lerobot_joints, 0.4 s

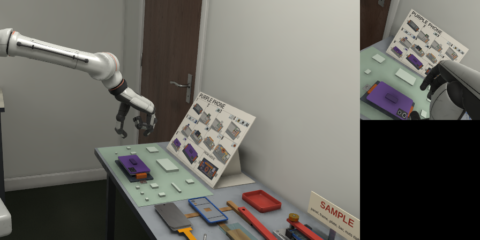R joints 25 -1 103 3 51 -33, 599 -174 948, 1 7 -100, 98 -21 0, 38, tips 22 26 165, 22 108 167, 8 62 105, -14 57 94, -31 56 85. Torso joints 308. Base. Camera -102 -1286 1395, 61 75 -28, 79 -61 8
{"j1.pos": 24.8, "j2.pos": -1.3, "j3.pos": 103.2, "j4.pos": 2.6, "j5.pos": 50.6, "j6.pos": -32.8, "grip.pos": 28, "thumb_x.pos": 21.6, "thumb_y.pos": 25.6, "thumb_z.pos": 165.3, "index_x.pos": 21.7, "index_y.pos": 107.6, "index_z.pos": 167.5, "middle_x.pos": 8.4, "middle_y.pos": 61.5, "middle_z.pos": 105.1, "ring_x.pos": -14.1, "ring_y.pos": 56.7, "ring_z.pos": 93.8, "little_x.pos": -30.6, "little_y.pos": 55.8, "little_z.pos": 84.7, "t1.pos": 307.9, "forward.pos": 0.0, "left.pos": 0.0, "turn_left.pos": 0.0}

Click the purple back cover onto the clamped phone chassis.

{"done": true}
